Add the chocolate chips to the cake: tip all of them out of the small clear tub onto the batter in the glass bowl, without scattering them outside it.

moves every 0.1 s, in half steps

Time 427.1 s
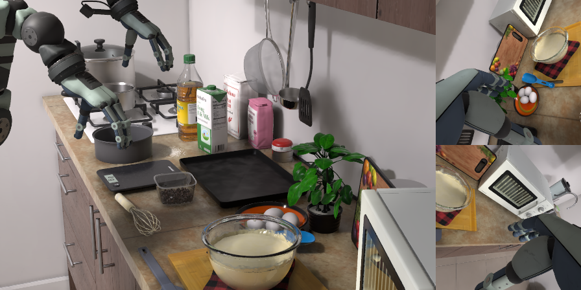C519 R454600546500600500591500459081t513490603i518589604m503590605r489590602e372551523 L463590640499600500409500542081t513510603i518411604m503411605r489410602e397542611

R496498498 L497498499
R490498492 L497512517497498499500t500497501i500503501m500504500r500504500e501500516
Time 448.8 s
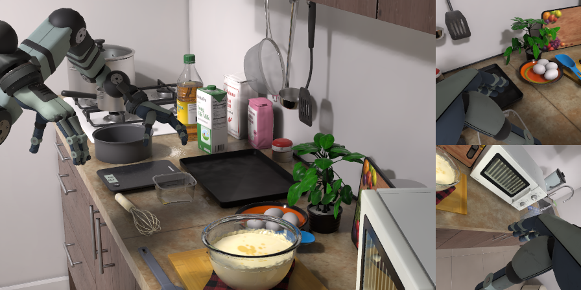C519 R439600528500600500591500459081t513490603i518589604m503590605r489590602e360546502 L470647678517574435403500475081t512511603i518411604m503411605r489410602e416573663

hold
hold
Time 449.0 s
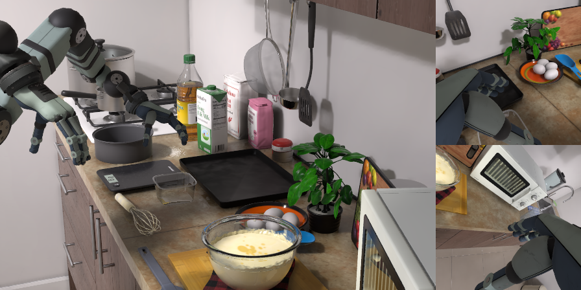C519 R439600528500600500591500459081t513490603i518589604m503590605r489590602e360546502 L470647678517574435403500475081t512511603i518411604m503411605r489410602e416573663

hold
hold
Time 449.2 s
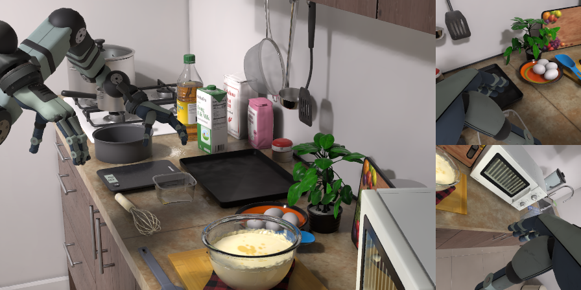C519 R439600528500600500591500459081t513490603i518589604m503590605r489590602e360546502 L470647678517574435403500475081t512511603i518411604m503411605r489410602e416573663

hold
hold
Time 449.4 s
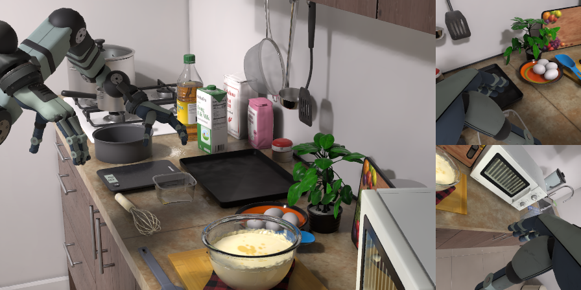C519 R439600528500600500591500459081t513490603i518589604m503590605r489590602e360546502 L470647678517574435403500475081t512511603i518411604m503411605r489410602e416573663

done
